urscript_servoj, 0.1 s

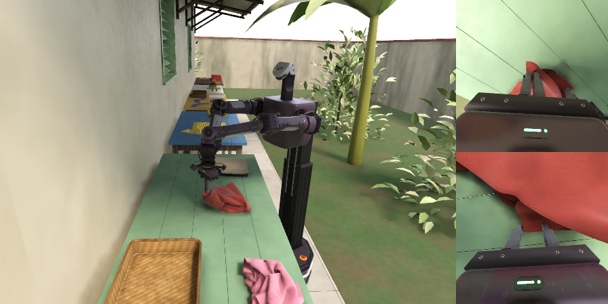R joints 96 7 -127 71 -57 16 8, 545 -58 843, 0 0 -100, 51 86 0, 42. L joints 98 3 -121 38 -76 29 -47, 652 132 956, 0 -1 -100, 12 -99 1, 4. Torso joints 752. Base. Camera 1248 1240 1625, -51 -79 -35, -85 53 3
servoj([1.6701, 0.1251, -2.2109, 1.2479, -0.9928, 0.2740, 0.1449]) # right
rq_move(157) # right
servoj([1.7082, 0.0606, -2.1183, 0.6629, -1.3206, 0.5074, -0.8218]) # left
rq_move(245) # left
set_torso([0.752])
set_base([0.000, 0.000, 0.0000])

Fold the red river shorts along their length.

servoj([1.6243, 0.1150, -2.2055, 1.2083, -0.9873, 0.2515, 0.1259]) # right
rq_move(253) # left
set_base([0.000, 0.000, -0.0003])
